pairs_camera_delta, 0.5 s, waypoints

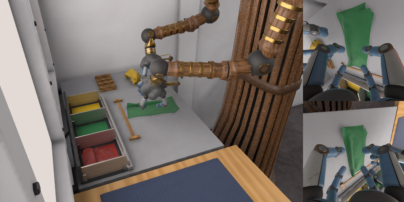R 19 -81 1429, 13 99 -1, -61 7 -79, 79, tips 0 -49 179, 50 0 179, 0 49 178, -50 0 178. L -5 -10 1323, -13 45 89, 78 60 -18, 80, tips 0 50 179, 49 0 178, 0 -49 179, -49 0 179. Base. Camera 794, -2 -84 -54

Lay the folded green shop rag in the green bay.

R: position x=-16 y=+16 z=-19 rotation rx=-6.5 ry=-18.1 rz=-13.3 grip=-1 thumb thumb_x=+0 thumb_y=+0 thumb_z=+0 index index_x=+0 index_y=+0 index_z=+0 middle middle_x=+0 middle_y=+0 middle_z=+0 ring ring_x=+0 ring_y=+0 ring_z=+0 | L: position x=+21 y=-3 z=+9 rotation rx=+8.4 ry=-18.8 rz=-12.2 grip=-1 thumb thumb_x=+0 thumb_y=-1 thumb_z=+0 index index_x=+0 index_y=+0 index_z=+0 middle middle_x=+0 middle_y=+0 middle_z=+0 ring ring_x=+0 ring_y=+0 ring_z=+0 | base forward=+0 left=+0 turn_left=+0.0
